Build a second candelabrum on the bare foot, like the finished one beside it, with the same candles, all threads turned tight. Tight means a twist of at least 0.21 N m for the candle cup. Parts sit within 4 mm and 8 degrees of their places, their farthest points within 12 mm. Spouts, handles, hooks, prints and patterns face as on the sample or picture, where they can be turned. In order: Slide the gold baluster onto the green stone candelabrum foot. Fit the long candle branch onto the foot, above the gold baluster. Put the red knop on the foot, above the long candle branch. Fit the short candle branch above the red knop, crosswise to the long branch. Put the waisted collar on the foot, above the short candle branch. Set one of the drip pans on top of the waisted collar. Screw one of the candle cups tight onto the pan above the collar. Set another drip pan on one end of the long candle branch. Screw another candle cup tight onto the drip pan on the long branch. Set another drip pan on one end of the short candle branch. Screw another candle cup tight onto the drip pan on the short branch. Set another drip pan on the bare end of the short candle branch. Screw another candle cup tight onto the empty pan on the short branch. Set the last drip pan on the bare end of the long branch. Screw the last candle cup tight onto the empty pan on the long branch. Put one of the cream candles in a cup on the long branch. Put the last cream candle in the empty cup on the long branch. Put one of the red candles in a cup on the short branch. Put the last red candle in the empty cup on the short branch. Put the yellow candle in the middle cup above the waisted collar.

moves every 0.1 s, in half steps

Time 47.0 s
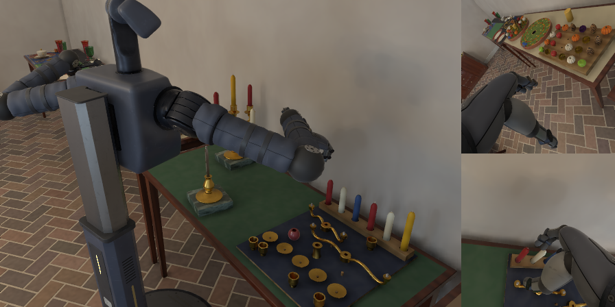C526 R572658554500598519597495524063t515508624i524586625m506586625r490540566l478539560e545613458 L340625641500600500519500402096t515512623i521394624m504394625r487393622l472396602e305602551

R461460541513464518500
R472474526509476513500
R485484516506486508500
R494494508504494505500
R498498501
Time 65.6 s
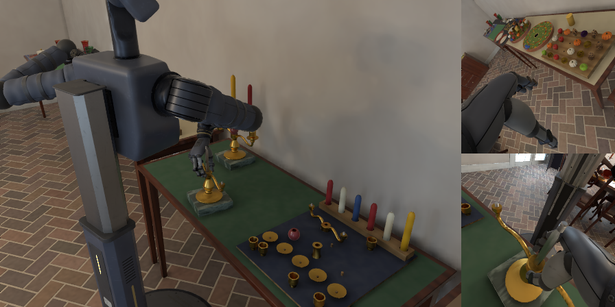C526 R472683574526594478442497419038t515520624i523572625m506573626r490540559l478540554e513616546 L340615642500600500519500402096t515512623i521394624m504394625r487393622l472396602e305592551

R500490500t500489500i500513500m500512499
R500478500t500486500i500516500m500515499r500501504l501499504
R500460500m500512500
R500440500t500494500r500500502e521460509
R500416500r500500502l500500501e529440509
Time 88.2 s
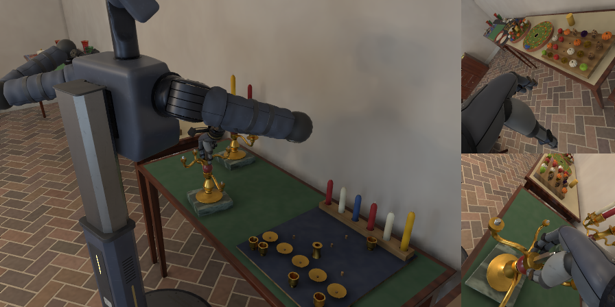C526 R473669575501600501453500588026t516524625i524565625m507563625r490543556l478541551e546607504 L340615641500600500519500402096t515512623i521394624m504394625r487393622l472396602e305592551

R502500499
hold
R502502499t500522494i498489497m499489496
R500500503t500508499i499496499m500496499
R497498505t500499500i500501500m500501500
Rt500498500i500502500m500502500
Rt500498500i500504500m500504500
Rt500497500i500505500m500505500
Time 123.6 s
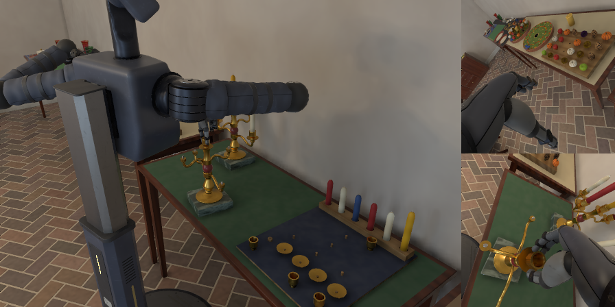C526 R473648575508597478468524592033t515523625i524571625m506570625r490540559l478541552e545588521 L340615641500600500519500402096t515512623i521394624m504394625r487393622l472396602e305591551

R496498501493392498500r500500504
R496498498499392498500l500500502
R499498496501392502500r500500502
R500500494501390502500r500500502
R499500496500386500500r500500502l500500502
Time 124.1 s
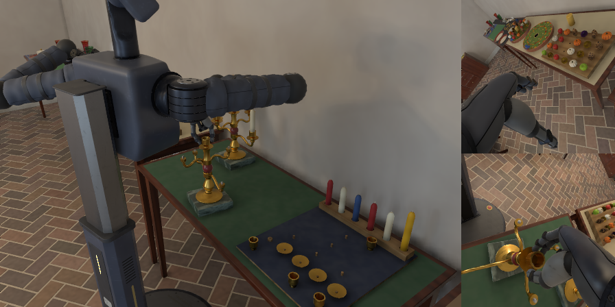C526 R473648575526597494406526522033t515523625i524571625m506571625r490541564l478540556e544584525 L340615641500600500519500402096t515512623i521394624m504394625r487393622l472396602e305591551

R499500496500384500500r500500502e475506542
R500500497500382500500l500500502
R503500497500380500500r500500501e469498547
R503500497500380500500
R505500496500382500500
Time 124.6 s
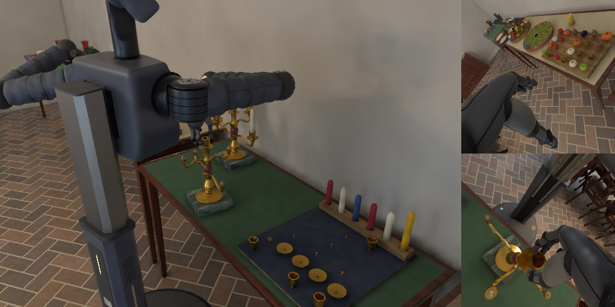C526 R473648575517597520438526426033t515523625i524571625m506571625r490540566l478540559e536584536 L340615641500600500519500402096t515512623i521394624m504394625r487393622l472396602e305592551

R503500497500382500500l501499501e468486540
R504500499500382500500e469472537
R506500500500388500500e475468529 Le500500500
R503500500500402500500
R502500499500426500500
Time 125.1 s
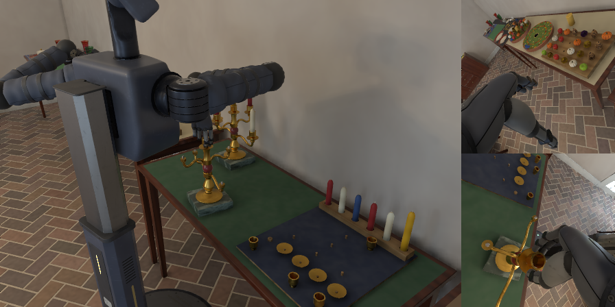C526 R473648575491597524532526409033t515523625i524571625m506571625r490540566l479539560e530579544 L340616641500600500519500402096t515512623i521394624m504394625r487393622l472396602e305592551

R503498500500460500500
hold
hold
R498500501500504500500t500503500i500498500
R498500501500506500500t500506500i500495500m501496501
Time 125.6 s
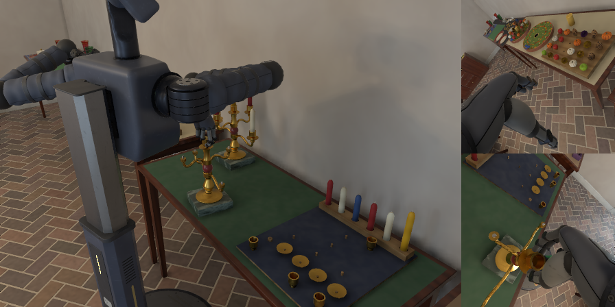C526 R473648575487597522547526416033t515523625i524571625m506571625r490540566l479539560e529579545 L340615641500600500519500402096t515512623i521394624m504394625r487393622l472396602e305592551

R499500498500512500500i500495500
R499500498500526500500t500501500i500497500m500495500
R499500498500562500500t501505499i499498499m500499499e508504494
R497502500500598500500t502511497i499496499m500497498r500500498l500500498
R496500501500616500500t502515496i499495498m500496497r500500497
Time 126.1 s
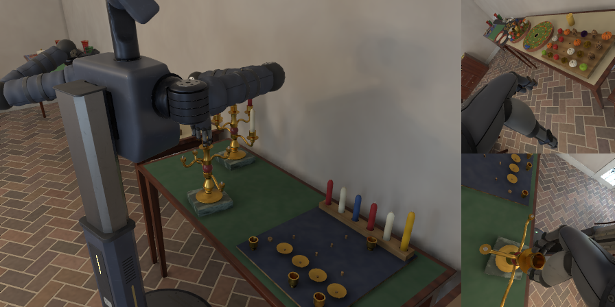C526 R473648575499597526506526404027t514526625i524568625m506569625r490540566l479539559e531580543 L340615641500600500519500402096t515512623i521394624m504394625r487393622l472396602e305592551

R496500501500618500500t502513497m500495498l501500497e527510470
R496500501500618500500i499493498m499493498r500500497l501501497
R496498501500618500500t502512497r500500497
R497500503501618502500l500500498
R498500504503618500500t502513497r500500497l500500498e532492452
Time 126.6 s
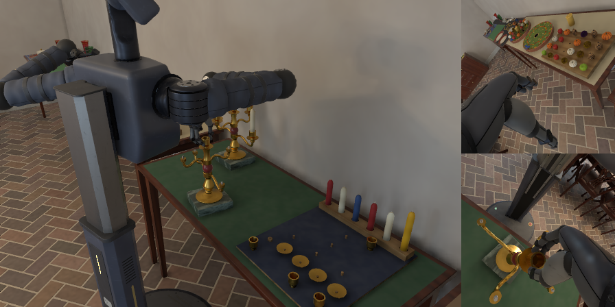C526 R473648575522597513417526451026t515528624i524567625m506568625r490540561l479540555e539583533 L340615641500600500519500402096t515512623i521394624m504394625r487393622l472396602e304593551

R498500504502618499500
R500500506500618500500r500501497l500501498
R501500504500612500500e520480468
R501500504500606500500
R504500505500604500500r500501498l500501498e510504481 Le500500500
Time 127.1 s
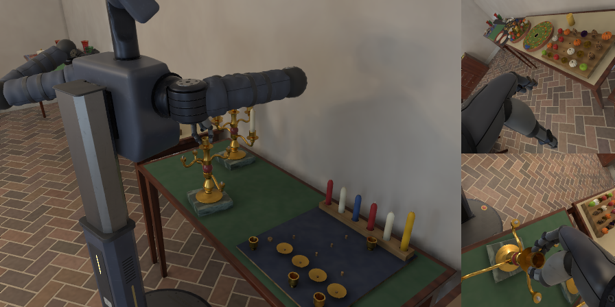C526 R473648575523596487417526548025t515528624i524567625m506568625r490541558l479541553e544578524 L340615641500600500519500402096t515512623i521394624m504394625r487393622l472396602e305592551

R504500505500604500500
R504500505500604500500
R505500503500606500500t501514496i498493499r499501499
R504500502500610500500i498492499r499502499
R506500500500614500500
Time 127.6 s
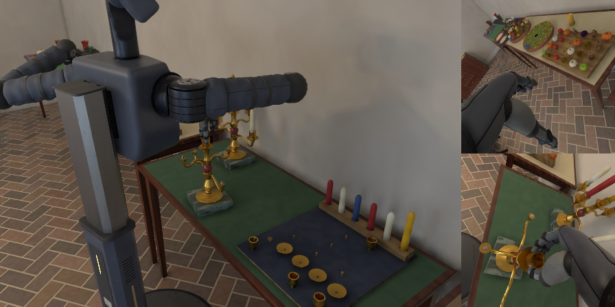C526 R473648575501597474494526596025t515528624i524568625m506568625r490542556l478541551e544583524 L340615641500600500519500402096t515512623i521394624m504394625r487393622l472396602e305592551

R506500500500614500500
R506500500499606498500e472518545
R504500499499584498500
R504500499499546498500
R503500500500516500500
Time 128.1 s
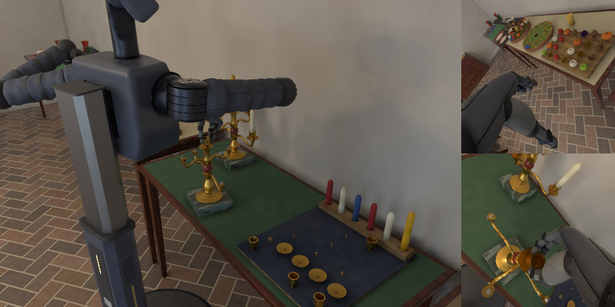C526 R473648575482597481566526571025t514527624i524567626m506568625r490543556l478541551e538589533 L339615642500600500519500402096t515512623i521394624m504394625r487393622l472396602e305592551

hold
hold
R503500500499496498500t501510498i499496499m500496499
R503500500499494498500t500502500i500499500m500499500
R502500499498486501500t500499500i500501500m500501500
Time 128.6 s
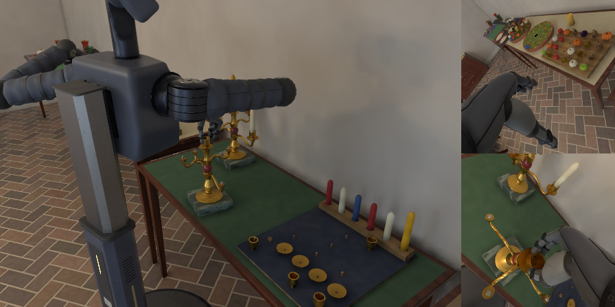C526 R473648575483597481566525571026t514526625i524567626m506567625r490543556l478541551e538589533 L339615641500600500519500402096t515512623i521394624m504394625r487393622l472396602e305592551

R502500499498472501500t500498500i500503500m500503500
R500500500498438501500t500497500i500504500m500504500
R497500500500402500500e526472462
R494500500500386500500m500501500
R494500500500384500500m500499500r500499502l500499502
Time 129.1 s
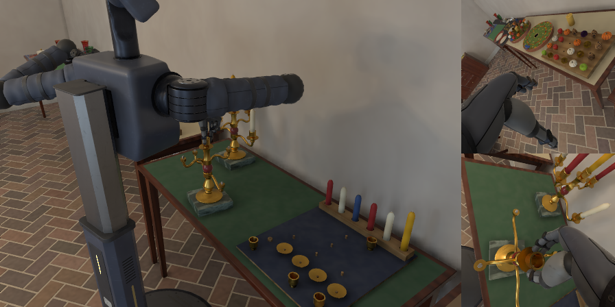C526 R473648575499596473509527596034t514522625i524571626m506572625r490543556l478541551e543584526 L340615641500600500519500402096t515512623i521394624m504394625r487393622l472396602e305592551

R496498501501388502500r500498506l500498505
R497498500500394503500r500498504l500499504e510462487
R496500498500398503500m501500500
R496500498501398502500r500498503l501499503
R497500497501396502500
